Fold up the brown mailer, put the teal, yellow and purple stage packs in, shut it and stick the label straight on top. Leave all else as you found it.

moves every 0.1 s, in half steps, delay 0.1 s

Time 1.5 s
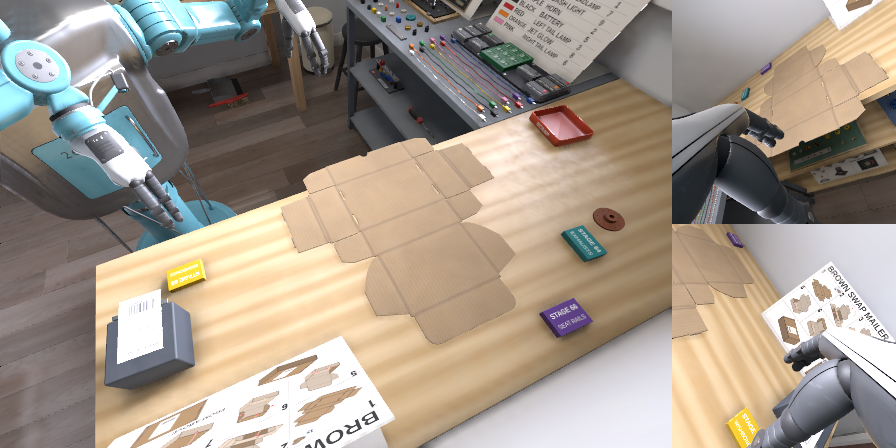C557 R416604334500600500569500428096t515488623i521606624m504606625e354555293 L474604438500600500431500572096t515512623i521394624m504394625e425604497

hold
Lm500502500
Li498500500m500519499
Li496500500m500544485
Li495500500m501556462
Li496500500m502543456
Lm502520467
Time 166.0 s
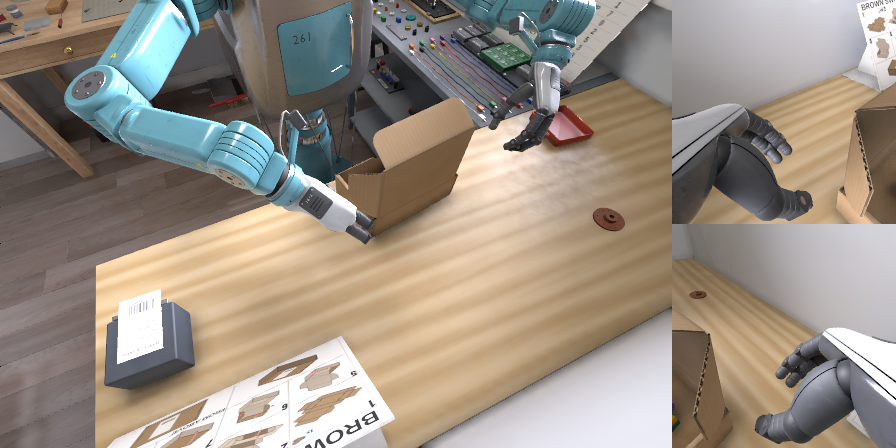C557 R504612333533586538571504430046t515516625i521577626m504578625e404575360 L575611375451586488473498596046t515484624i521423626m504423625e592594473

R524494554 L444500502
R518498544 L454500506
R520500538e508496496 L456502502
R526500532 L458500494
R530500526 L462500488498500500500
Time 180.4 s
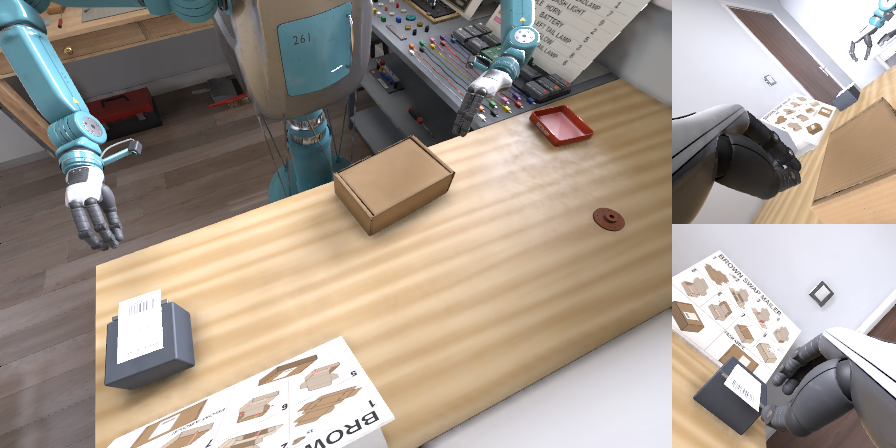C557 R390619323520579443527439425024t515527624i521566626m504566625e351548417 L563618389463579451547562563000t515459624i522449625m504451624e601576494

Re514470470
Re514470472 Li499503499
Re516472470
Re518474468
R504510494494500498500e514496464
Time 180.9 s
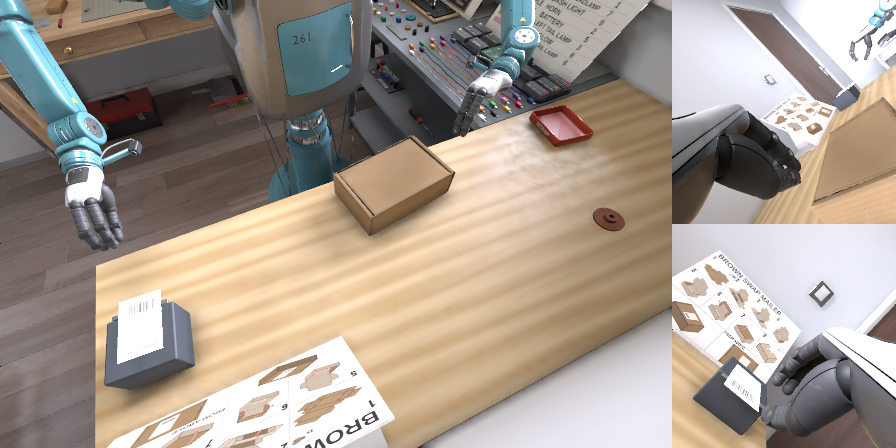C557 R390619323520580443527439425024t515527624i521566626m504566625e354540409 L563618389463579451547562563000t515459624i521449625m504451624e601576494

R512538478474502492500e506558448
R518566464456502486500
R522578454454502484500
R524568450462500488500 L500500498
R520544452478500492500
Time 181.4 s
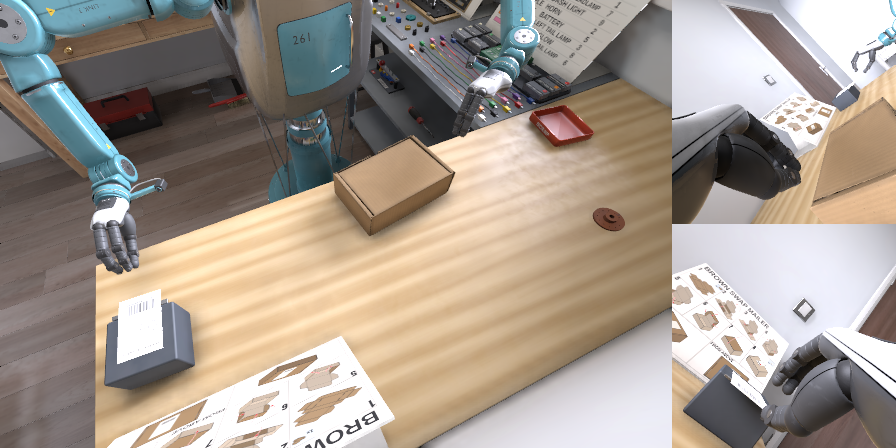C557 R394631314527558423519418446024t515527624i521566626m504566625e358558394 L563618389463579451547562563000t515459624i521449625m504451624e601576494

R518524454490502496500
R516514454494502498500
R516510462e510536496
R510504470e502528506 Lt500498499
R500502484e498514508
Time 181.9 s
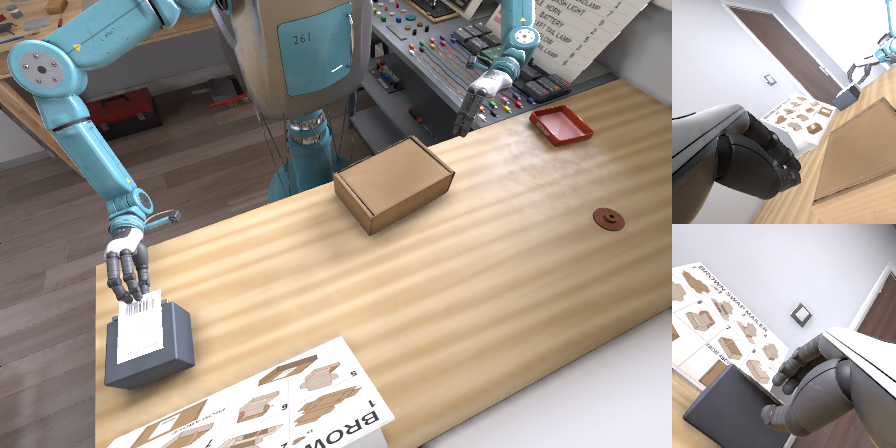C557 R399637302528550418517413453024t515527624i521566626m504566625e364576388 L563618389463579451547562563000t515459624i521449625m504451624e601576494

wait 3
R500500500
hold
Rt500504500i500495500m500496500
Rt500505500m500495500
Ri500494500m500495500
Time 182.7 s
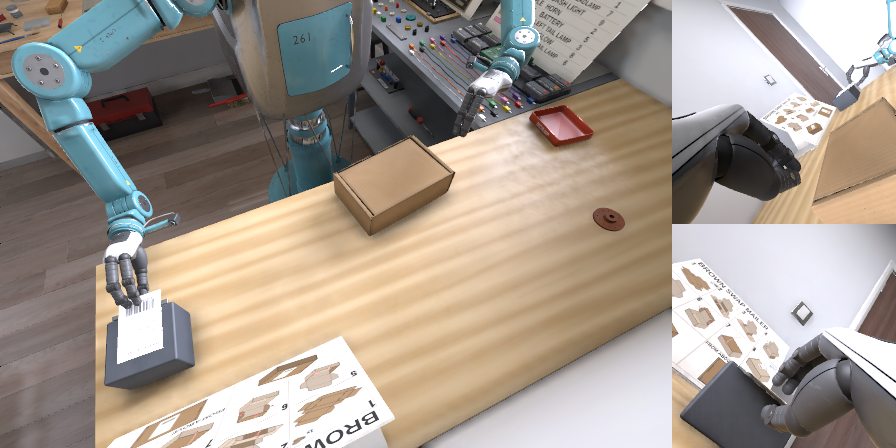C557 R399637301528550418517413453021t515529624i521564626m504565625e364576388 L563618389463579451547562563000t515459624i521449625m504451624e601576494

Rt500504500i500494500m500495500
Rt500504500i500494500m500495500
Rt500504500i500494500m500495500
Rt500504500i500494500m500495500
Rt500504500i500499499m500495500
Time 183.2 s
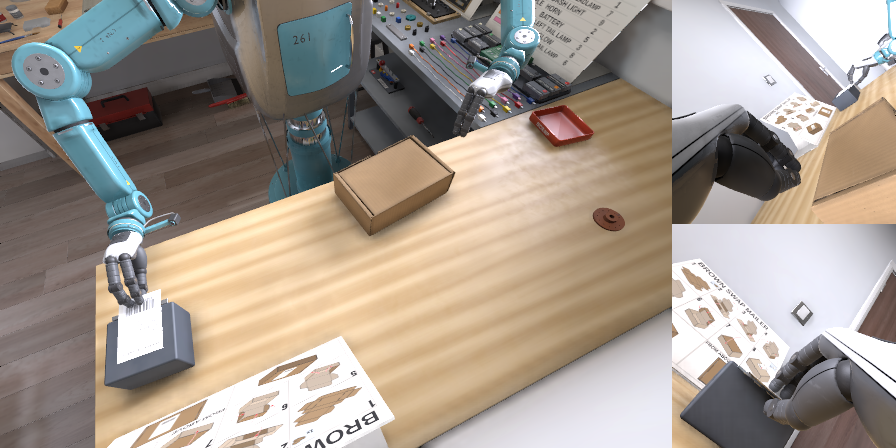C557 R399636301528550418517413453007t515535624i521556626m504557625e364576388 L563618389463579451547562563000t515459624i521449625m504451624e601576494

Rt500504500m500495500
Rt500504500m500499499
Rt500505500m500500499 Lt501497499
Rt500506500
Rt500505498i500498499m500496498
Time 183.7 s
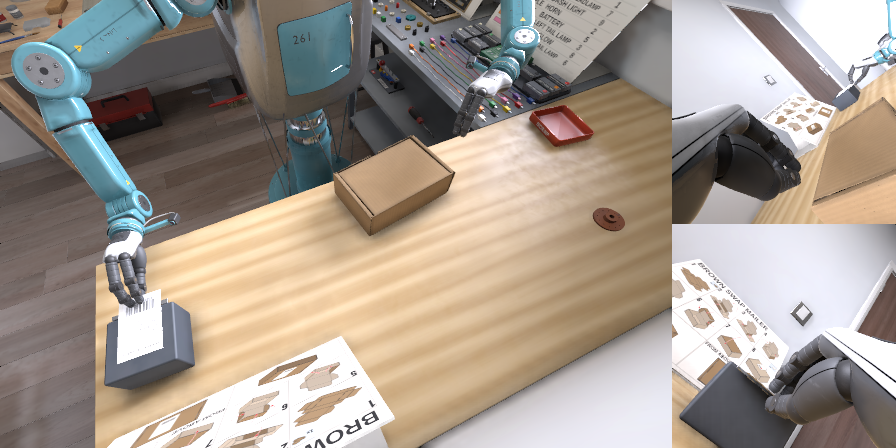C557 R399636302528550418517413453002t515539625i521556625m504556626e364576388 L563618389463579451547562563000t515459624i521449625m504451624e601576494

Rt501509496i499494498m500493498
Rt502513494i499490497m500491497 Lt501497500
hold
Ri500493497
R500504500
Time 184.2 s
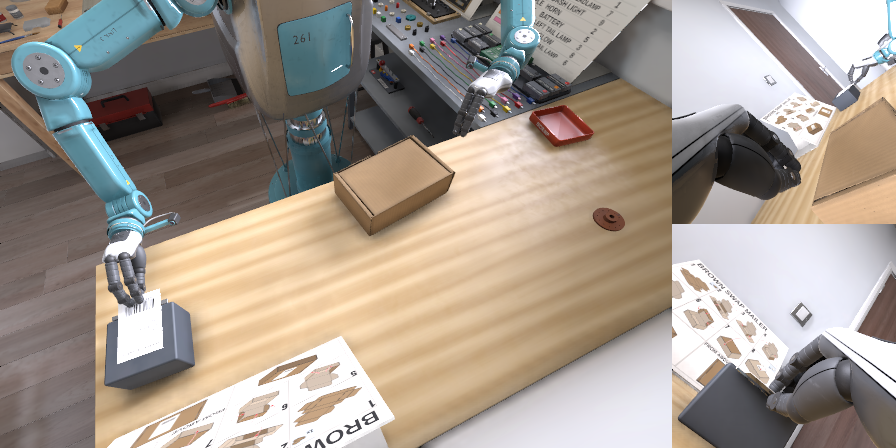C557 R399636301528549418517413454000t515541624i521554625m504555626e364576388 L563618389463579451547562563000t515459624i521449625m504451624e601576494

R500500502 L496502496
R500496504 L492502494
R500492504t501511496 L492502494
R500486502 L494502494
R500478500 L494502494
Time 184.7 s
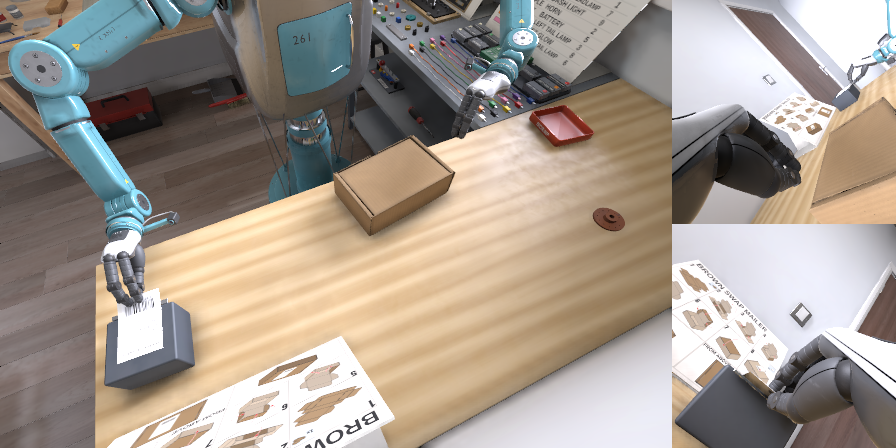C557 R399635301528550418517413453000t515541623i521553624m503554626e364575388 L562619388463579451547562563000t515459624i521449625m504451624e601576493

R502470498500500500500 L492502494
R502466496 L492500494
R502464494 L492500494
R502462492498500500500 L494502494
R504460492496500498500 L494502494
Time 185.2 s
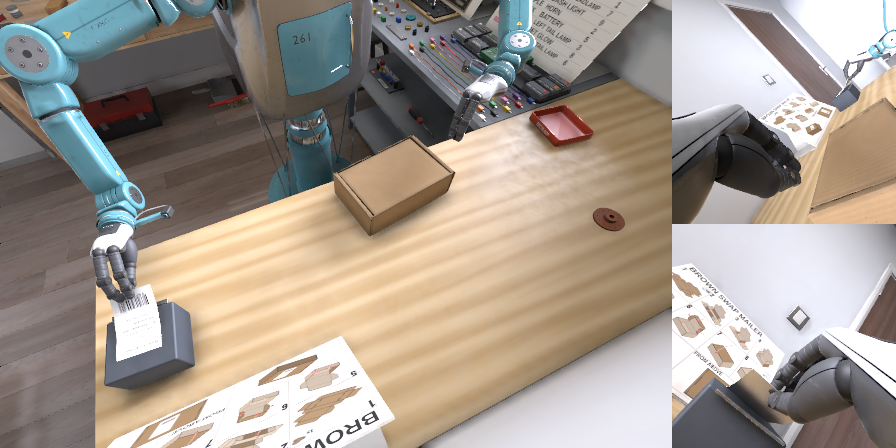C557 R399626300528550418517413453000t515542623i521553624m503553625e362567389 L560619386463579451547562563000t515459624i521449625m504451624e601577491

R504462492 L494502494
R502460492 L492502494i500502499
R502460496498500500500 L492502494
R514466508496498500500 L492502494
R548480532496496498500 L494502494
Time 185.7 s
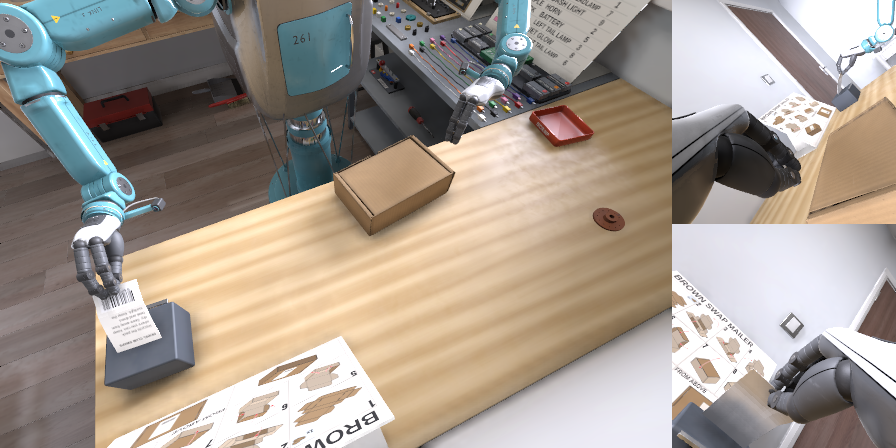C557 R400616299528548417516412455000t515542623i521553624m503553625e361561390 L558620385463579451547562563000t515459624i521449625m504451624e601578489

R576494550498496498500 L494502494t500498499
R586500558500496500500 L494502494
R588500560500494500500 L492502494
R588500560 L492502494
R588500558498494500500 L492502494
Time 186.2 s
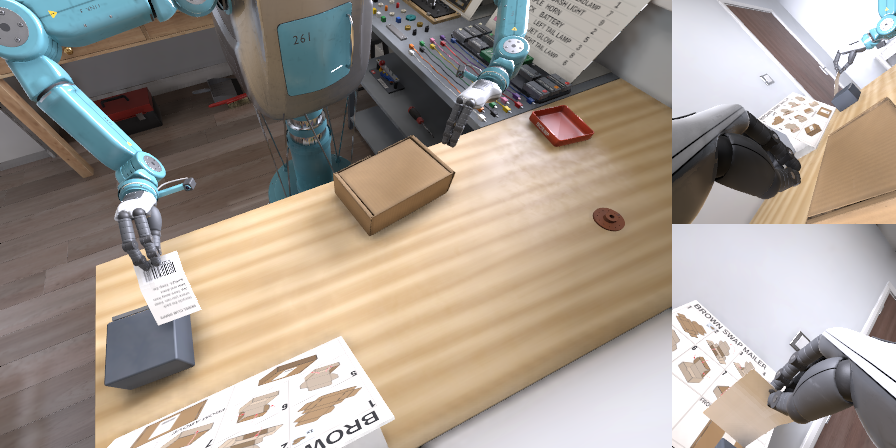C557 R418614311532547417517411457000t515542623i521553624m503553625e361561390 L557620383463579451547562563000t515459624i521449625m504451624e601578487

R588498558498494500500 L494502492
R588498558500494498500i499493498m501494497 L494502492
R588500558500494498500 L494502494i500503499
R588500558498494500500 L492502494
R586500558498494500500 L492502494
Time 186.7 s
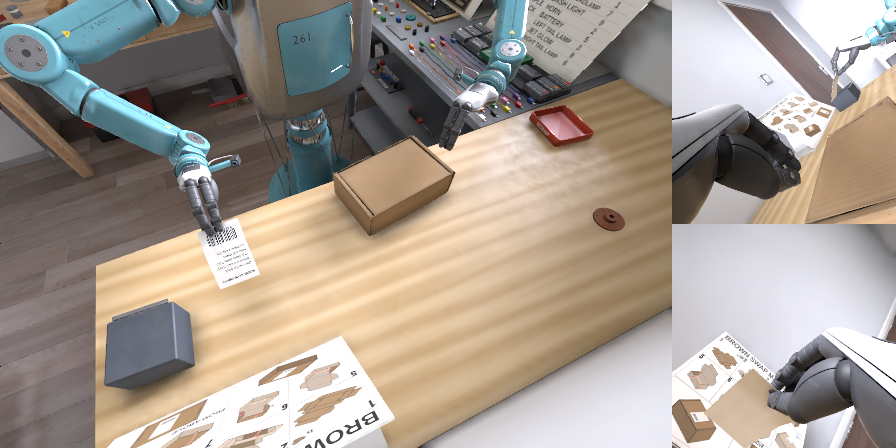C557 R442614327535546418518411458000t515542623i521553625m504552625e363571388 L555621381463579451547562563000t515459624i522449625m504451624e600579485

R586498560500494498500e532568488 L492502494
R588498560500494498500e538570486 L494502494t501497499i499503499
R590500558500494500500 L494502494
R588500558500494500500 L494502494
R586500560498494500500 L492502494
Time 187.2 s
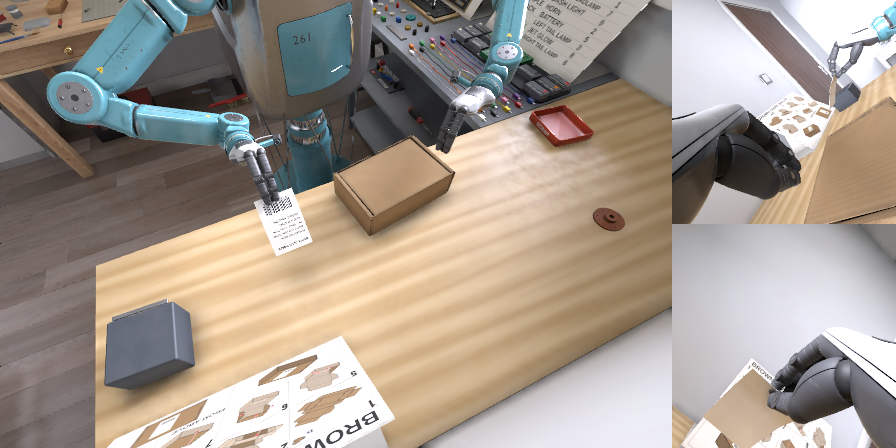C557 R468613345539545420520411460000t515542623i521553625m504552625e376596385 L553621379463579451547562563000t515459624i521449625m504451624e600579483

R586500560498494500500 L492502494
R588500558500494500500e576572504 L494502492
R588498558500494498500e582566506 L494502494
R588498558500494498500e586562512 L494502494
R588500560500494500500e588556518 L492502494
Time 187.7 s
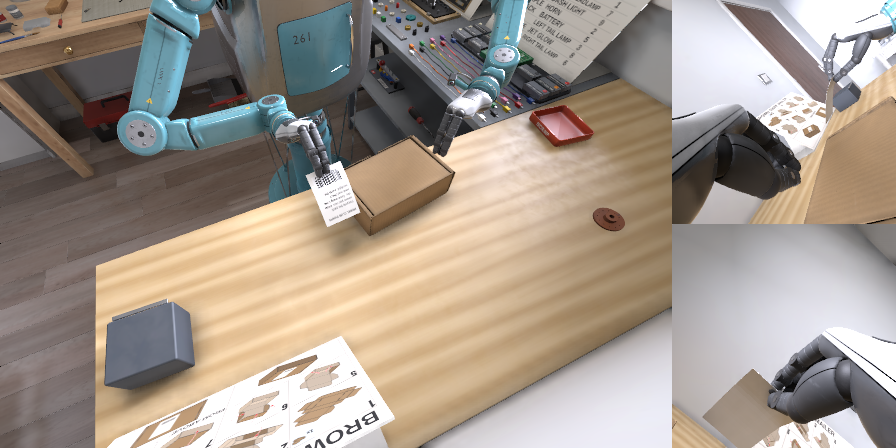C557 R492613361543544421521410461000t515542623i521553625m504552625e397616388 L551622378463579451547562563000t515459624i521449625m504451624e599580481

R588502558500494500500e590550522 L492500494
R588504558e592544526 L492502494
R588508556500496500500e594536532 L494502494
R588510554e592530536 L494502494
R574510546t500509497i499493497e578520532 L494502496
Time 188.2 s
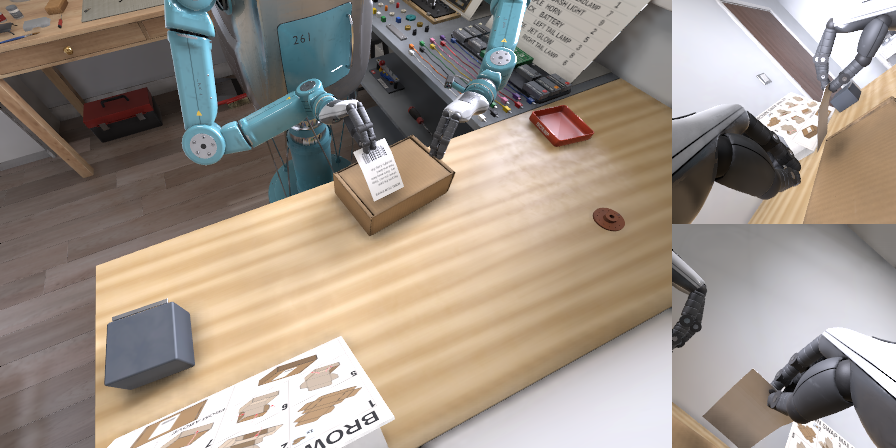C557 R516614376546544423523410462000t515542623i521553625m504552625e423627396 L549622376463579451547562563000t515459624i521449625m504451624e599580479

R542506526
R512502508 L498500498
Lt500498499
hold
R500504498500498500500
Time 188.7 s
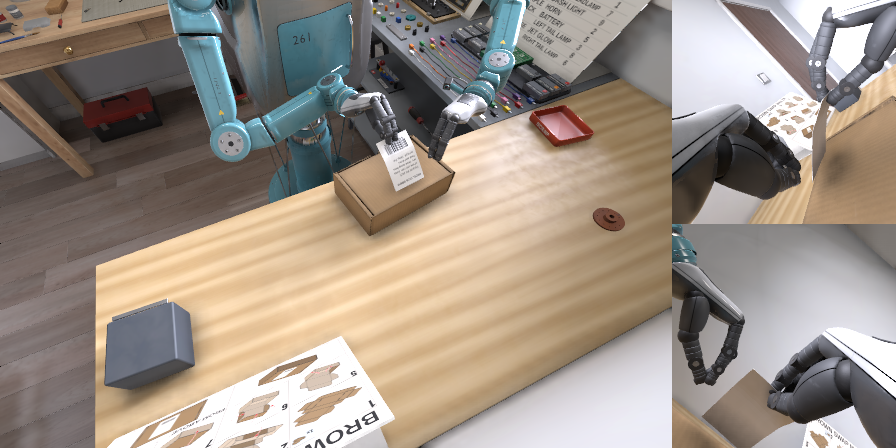C557 R523615381546544423523410462000t515541624i521553625m504552625e428628398 L548623375463579451547562563000t515459624i521449625m504451624e599580478

R500512494500496500500
R502518492500496500500
R502520496
R500520500
R496522504
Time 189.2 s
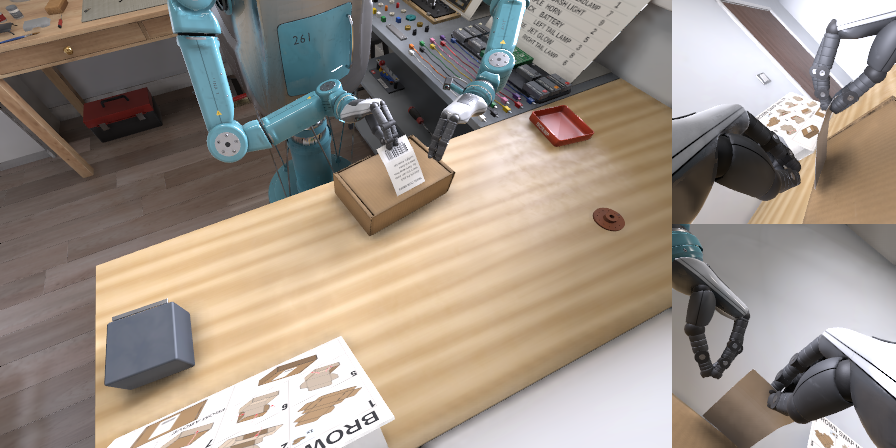C557 R524619380548544424524410463000t515541624i521553625m504552625e426628398 L548623375463579451547562563000t514459624i521449625m504451624e599580478

R494524510 L490504494
R492528514 L466516480
R492528514 L446528468
R490530514 L440534464
R490530514 L446534470
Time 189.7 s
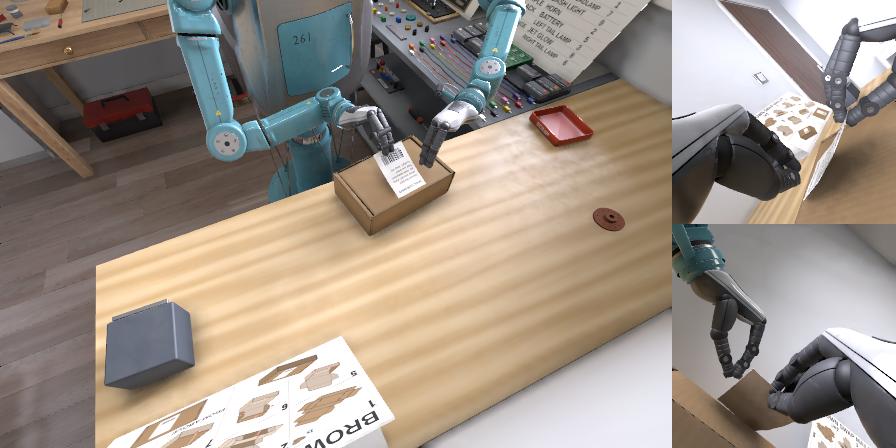C557 R522625382548544424524410463000t515541624i521553625m504552625e425629400 L542626372462579451547562563000t514459624i521449625m504451624e597583473

R492526512 L464532480
R494520510e498500502 L482526490
R498514506 L492522496
R500508502 L498518500
L500518500t501497499i500504499
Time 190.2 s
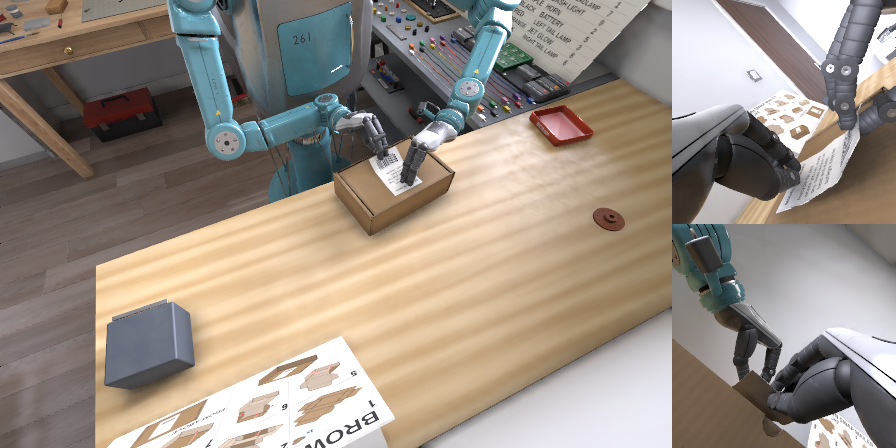C557 R520632385548544424524410463000t515541624i521552624m504552625e424630402 L533633367462579451547562563000t514457623i521449625m504451625e591590467

L500520500t502489496i499511496m501504498
R500500500 L500522500t503481491i498517492m501508496
L498522498t503482491i498518491
Lt503486494i498518493m501509497
Lt503491496i500514494m501507498
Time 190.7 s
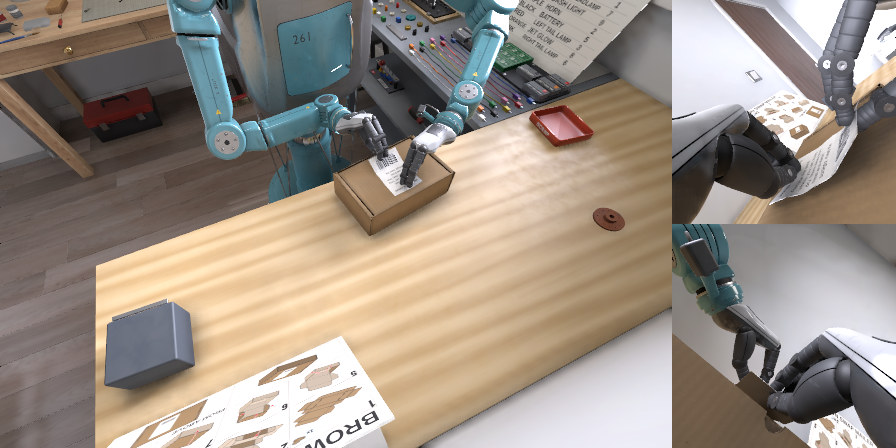C557 R520632386548544424524410463000t515541624i521552624m504552625e423630402 L533634367462578450547562562000t513453621i519448626m504451624e591592467

L500520500t503496499i502513496m500505499
Lt502500501i502510497m500502500
hold
Rt500509497i500495498m500495497
Rt500504499i500498499m500498499
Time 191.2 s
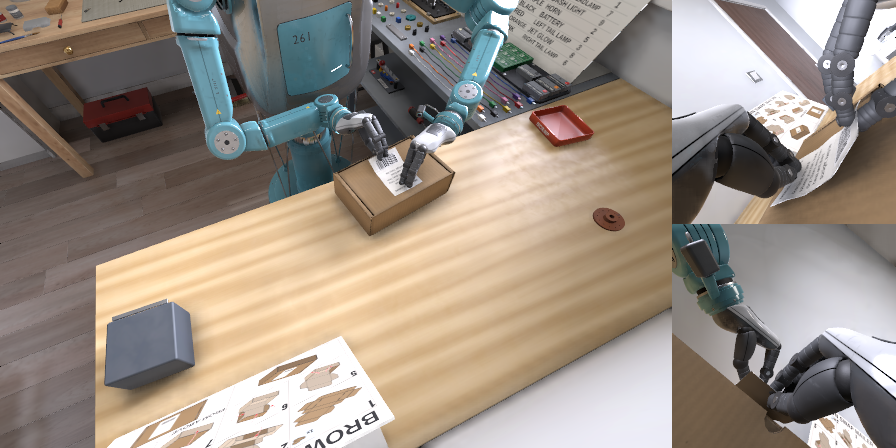C557 R520632386548544424524410463000t515541624i521552624m504552625e423630402 L533634367463578450547563562000t514453622i522448626m504451625e591592467

Rt500499500i500501500m500501500
hold
R500500498t500498500i500502500m500502500
Rt500497500i500503500m500503500
Rt500495500i500505500m500505500
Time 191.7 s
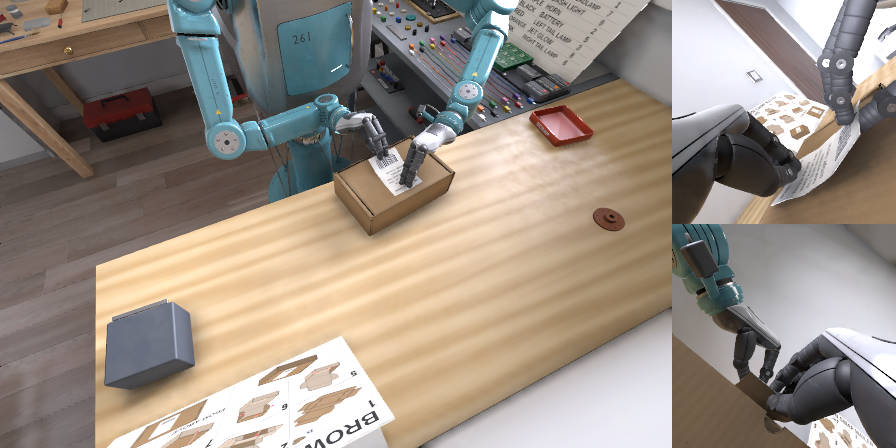C557 R520632386548544424524410463000t515540624i521554624m504553625e423630402 L533634367462578450547563562000t514453622i522448626m504451625e591592467

Rt500491500i500507501m500508500
Rt500491500
Rt500492500
R500500500t500494500
Ri500501500
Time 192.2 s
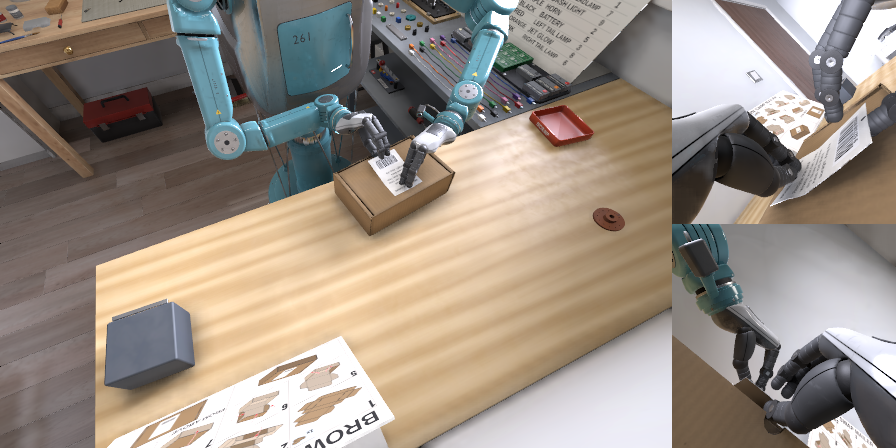C557 R520632385548544424523410463015t515531624i521561625m504562625e424630402 L533634367462578450547563562000t514453622i522448626m504451625e591592467

Rt500495501
hold
hold
R500502502t500496501
R498500502
R498500504
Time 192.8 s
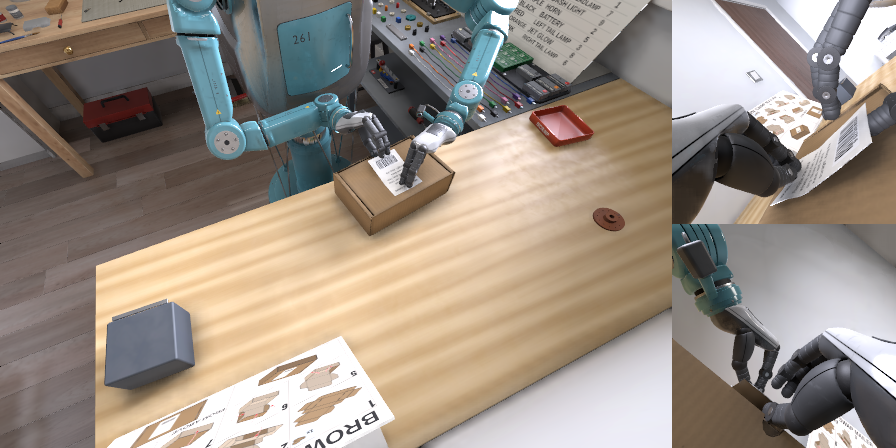C557 R520631386548544424523410463018t515529624i521562625m504562625e423630402 L533634367462578450547563562000t514453622i522448626m504451625e591592467

R496500506t500498501
R496500508
R496500508
R496498508t500499500
R498500504t499500500
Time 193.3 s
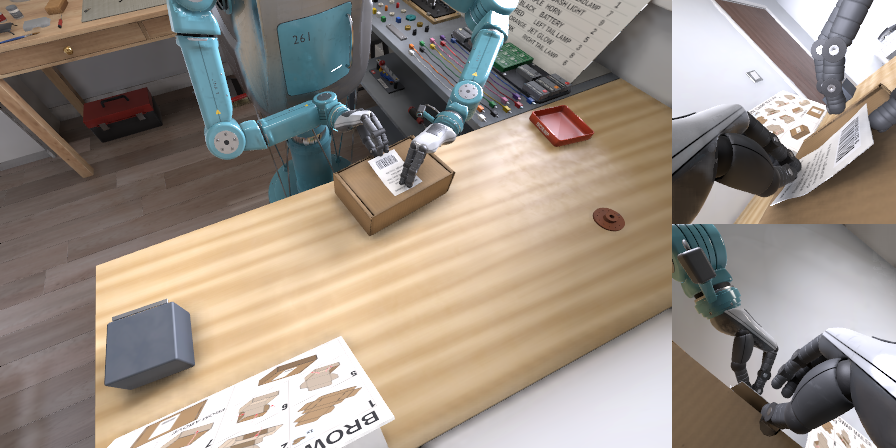C557 R519631387548544424524410463019t515528625i521562625m504562625e423630403 L533634367463578450547563562000t514453622i522448626m504451625e591592467

R498500504t500503500
R496500506
R492500510
R490502514t500501499
R488500520
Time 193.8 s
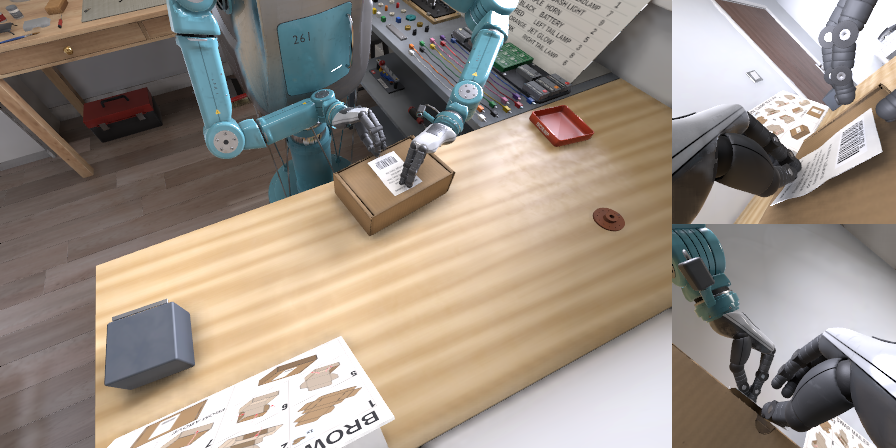C557 R518630389548544424524410463017t515531625i521562625m504562625e422630404 L533634367462578450547563562000t514453622i522448626m504451625e591592467

R486498524
R490498516
hold
hold
hold
hold
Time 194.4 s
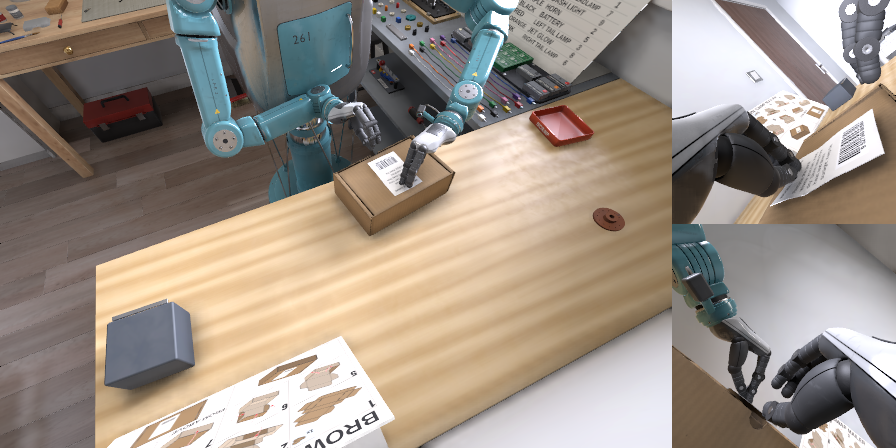C557 R515630394548544424524410463016t515531624i521562625m504562625e420631406 L533634367462578450547563562000t514453622i522448626m504451625e591592467

hold
R502500496
hold
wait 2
R518484472510500506500t500504500i500495500m500495500
R532468446522500514500e524490472
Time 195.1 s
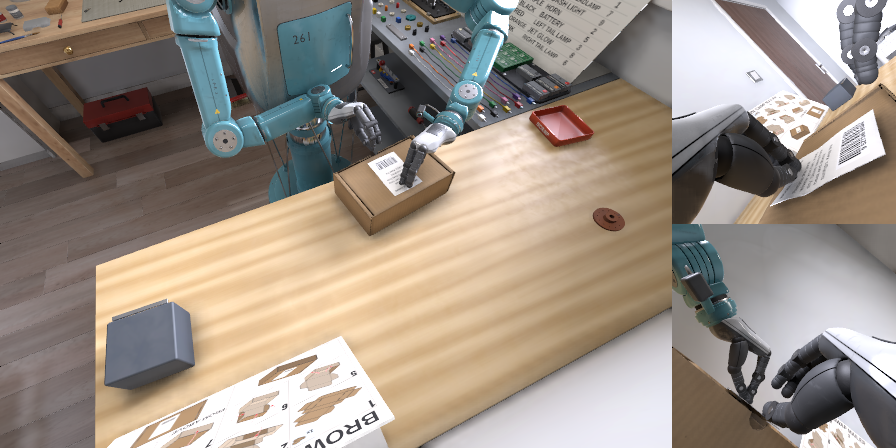C557 R517629391547547425525412461015t515531624i521561625m504561625e421631405 L533634367463578450547563562000t514453622i522448626m504451625e591592467

R534474442532500520500m500495500e532490472
R530488452540500524500t500503500i500495500m500495500e536492482
R528496458544500526500t500503500i500495500m500495500e542492486
R526502458542500526500t500503500i500495500m500495500e548488484
R526522458536500524500t500504501i500495500m500496500
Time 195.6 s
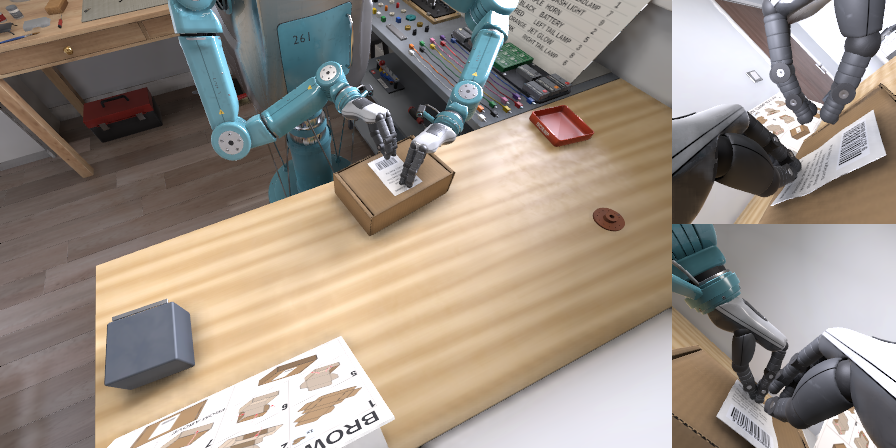C557 R524626379533578447541437434002t516537624i521553626m504553626e432628400 L533634367462578450547563562000t514453622i522448626m504450625e591592467

R524540460530500520500
R514542474518500510500t500504500
R506532490t500505498i500496498m500498499
R498526500t501512496i499491497m501496498
R500524506500500502500t503525488i498480490m501490495
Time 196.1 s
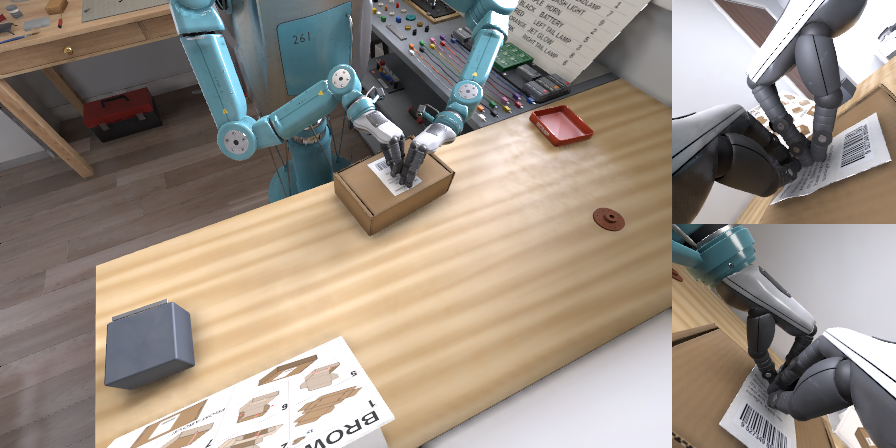C557 R527633375527587459546451426000t515543623i521552626m504551625e435627399 L533634367463578450547563562000t514453622i522448626m504450625e591592467

R516520518t505532482i497473486m501487493
R530518534t505529482i497473485m501488493
R520516544t505525486i497475488m501488494e522506520
R498516544t504521489i497478490m500489495
R484516540t505515493i497482492m502490496
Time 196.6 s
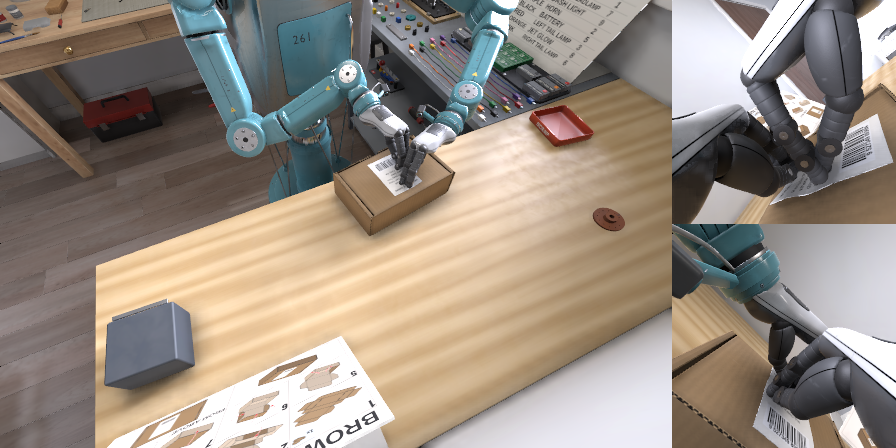C557 R530634383526587458546450427000t512549621i521548625m502550625e439629403 L533634367462578450547563562000t514453622i522448626m504450625e591592467

R474514532t504506498i499493497m503496498
R460512508t504503499i499497498m503497498
R448512484t504508497i499494497m501494497
R442512468t506520490i498484492m501489495e438496476
R446510462t506521489i498483491m501489494
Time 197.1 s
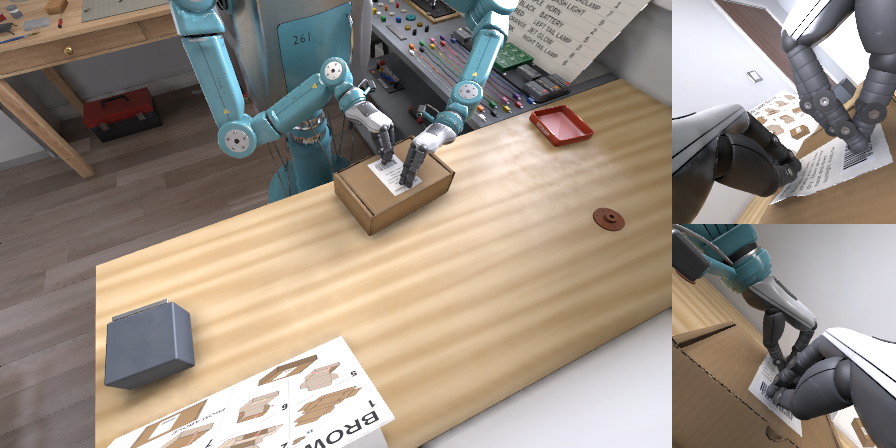C557 R520635384527587458547451427000t513549622i522548625m504551625e429630402 L533634367463578450547563562000t514453622i522448626m504450625e591592467

R472512458t506521489i497483491
R500512458t506522488i498483491m500488494
R514516464 L500520500504498498500
R514520470t506523487 L498520504506498498500
R508520480t507524487i497484491m502489495 L492520516
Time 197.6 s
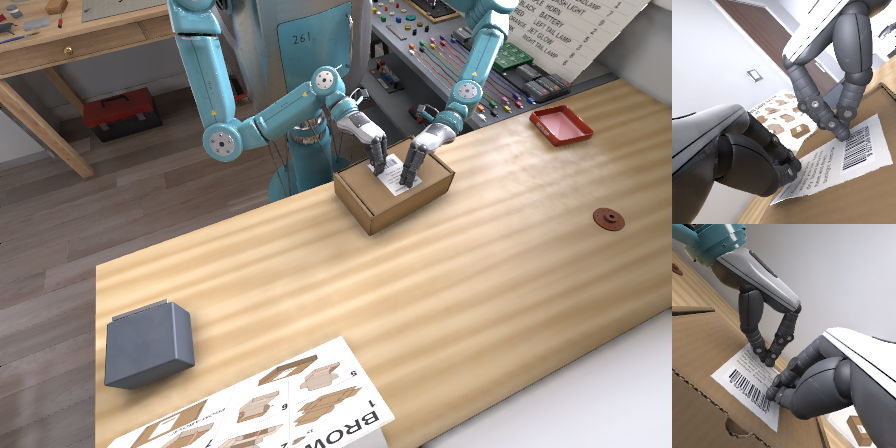C557 R519635375527587458546450427000t512549621i521545623m502550624e426628398 L533634367464579450547562563000t514453622i522448626m504450626e591591467

Rt507525486i497484491 L482520524
Rt506523488i498485492m503491496 L474520508
Rt504515492i499490495m502494497 L470520482
Rt503506497i500496499m501497499 L480520460
Rt502500499i503499500m499498500 L500520456
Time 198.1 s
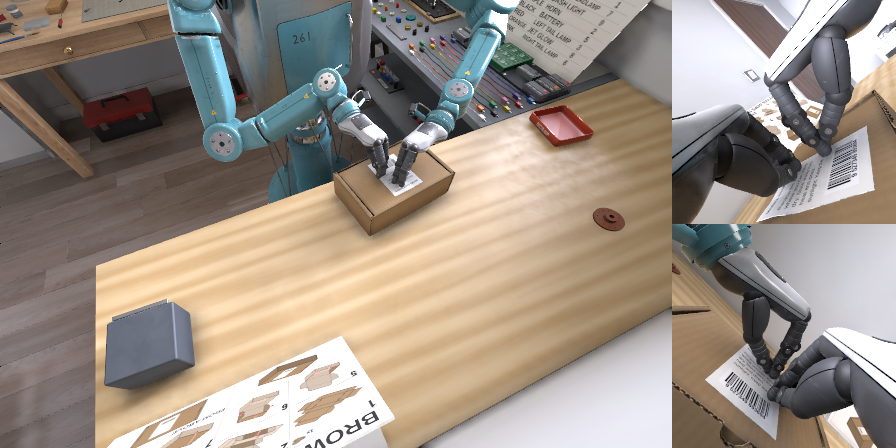C557 R519635375527587458546450427000t511549621i518546624m503551624e426628398 L528634367464579450547561563000t514453622i522448626m504450625e591591466

Rt503494501i506503502m501499501 L528520480
Rm500500502 L550520510
Rt500495501m500501502 L564520528
Ri501504501 L558518536
Rt499496501 L530518542
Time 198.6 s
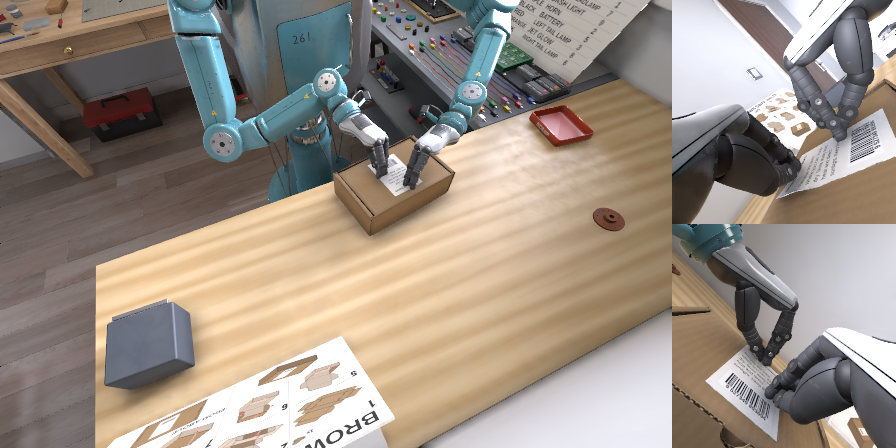C557 R519635374527587458546450427000t513547620i523546624m503550624e427628398 L538634368463579451547562563000t514452622i522448626m504448627e592590469

Rt499495500i502504501m499502502 L498518546
L488518534
Ri503505502
Rt498496501
Rt498496501i503506502m499503503
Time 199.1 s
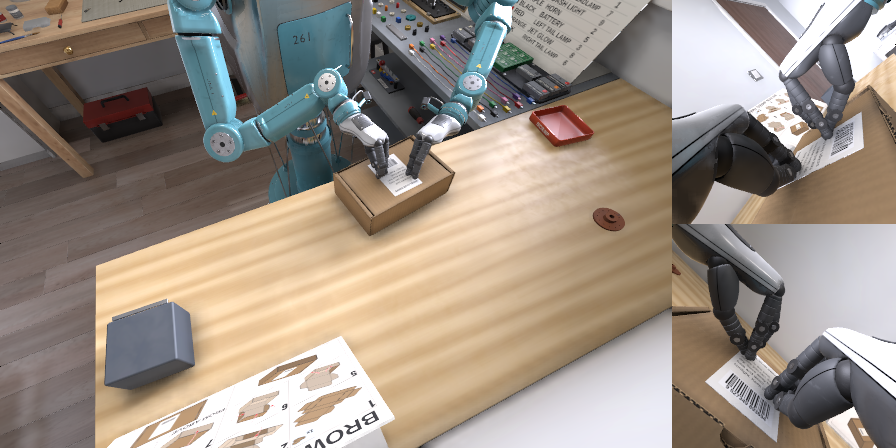C557 R520635374527587458546450427000t513546619i524546624m503549624e427628398 L538634374464579450547562563000t514452622i522448626m504448627e594590474

R496516494t498496501 L500512504i499508498
R488486484t498490502i501507502m498509504 L512484508t502508502i499501499m500499499
R474456468t498479502i501517503m497519504e488484470 L530454516t502519503i500488501m500490501
R456446450t499475502i501524502m500523501e466474458 L554444524t501525502i501479500m500480501
R440460436t501480501i498521500e442470458 L572458534t501522501i500480500m500479500
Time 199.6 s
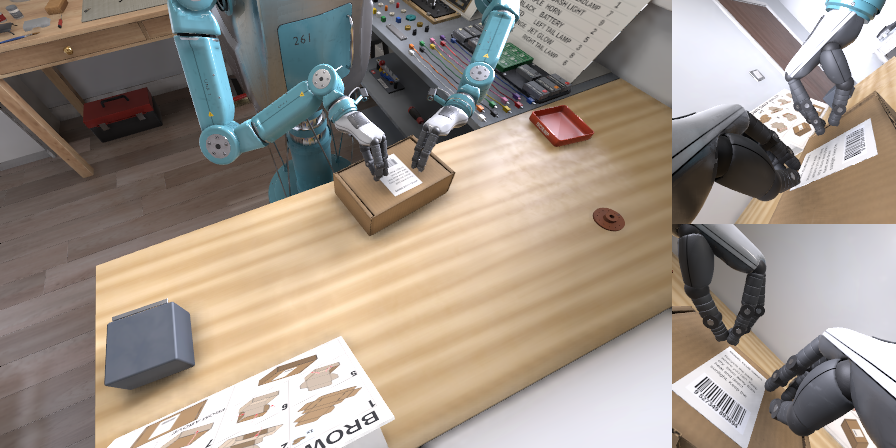C557 R516629370526587459547451426013t511532622i526558628m500562628e426626395 L542628376464579451547561564004t515463624i522444626m504444626e597585476

R436470426t502489501i499514499m502511498e430468460 L582470538t500513500i499486499
R436472426t502497501i498506498m502504499e426462464 L586472538m500493499e512482556
R434470428i498501499e426458468 L586470538
R434470428t501501501e424452472 L584472540
R434472426t501501501i498500500 L584472538
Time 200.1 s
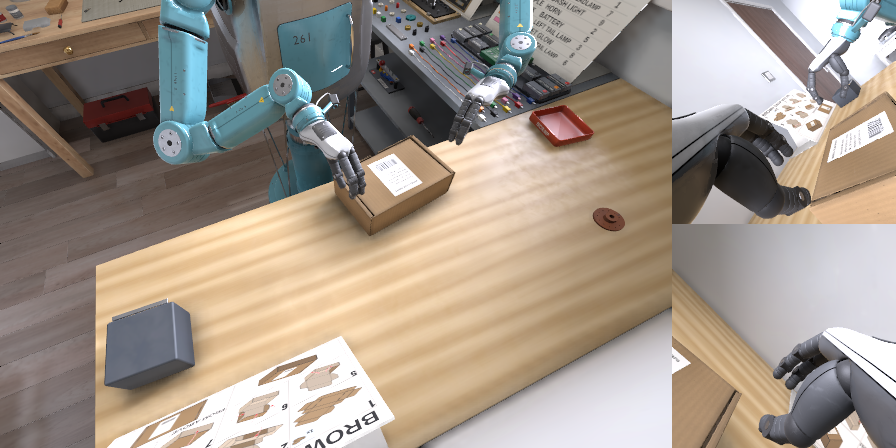C557 R499620351526587459547451426043t513518623i523575627m503576626e408617384 L564619387464580451547561564040t515480624i521426626m504426626e601577490

R438474430i499500499m501499499 L578474536
R462484456t501501500 L548484522
Rt501500500 L516496508
Rt501501501i499499500 L502502500
R500502500t501500501i499499500
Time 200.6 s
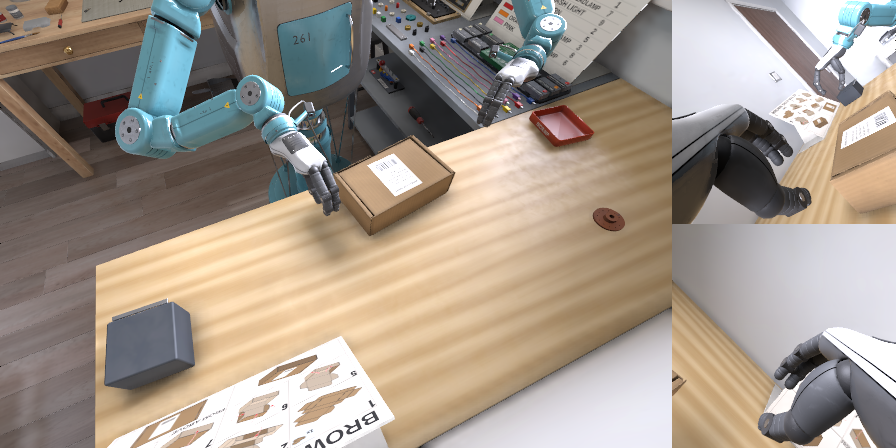C557 R488615339526587459547451426041t514519624i522575626m504575625e394607381 L577615393464580451547561564040t515481624i521425626m504426626e602573498

hold
hold
hold
R498502502 L500502498
hold
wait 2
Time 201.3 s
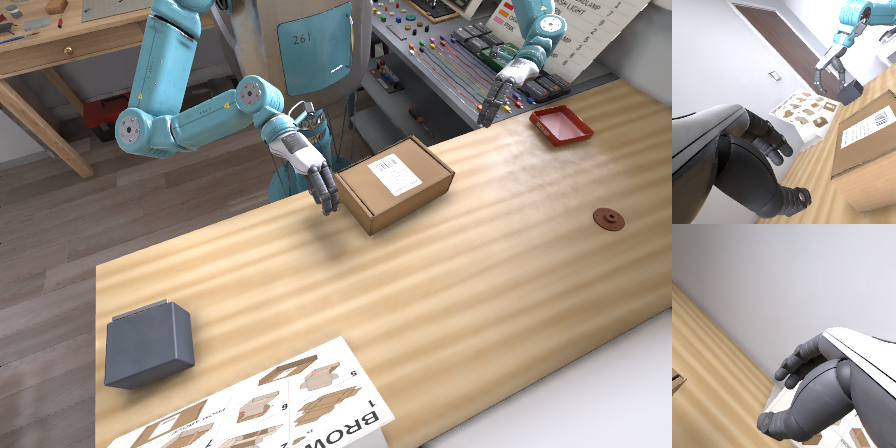C557 R488616339526587459547451426041t515519625i521574626m504575625e394607381 L577615392464580452547561564040t515481624i521425626m504426626e602574497

hold
hold
hold
hold
hold
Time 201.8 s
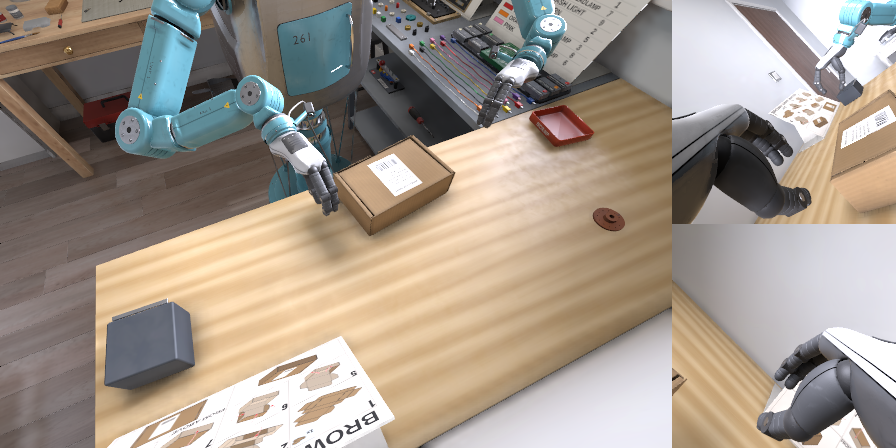C557 R488616339526587459547451426041t515519625i521574626m504575625e394607381 L577615392464580452547561564040t515481624i521425626m504426626e602574497

hold
hold
hold
hold
hold
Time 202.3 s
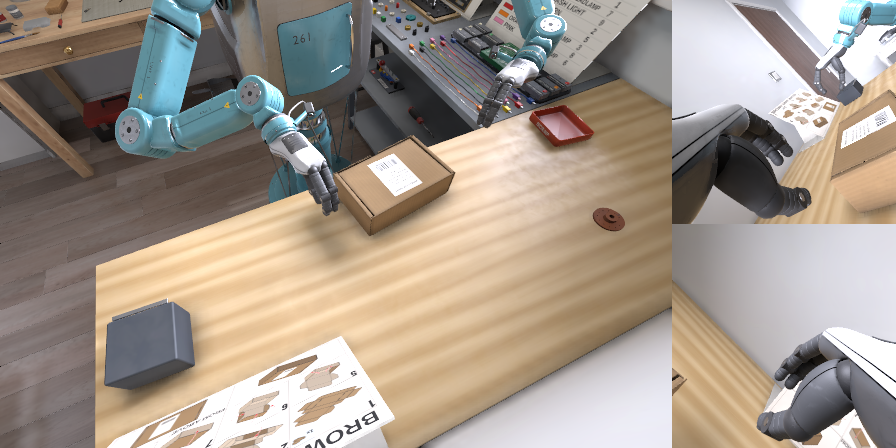C557 R488616339526587459547451426041t515519625i521574626m504575625e394607381 L577615392464580452547561564040t515481624i521425626m504426626e602574497

done
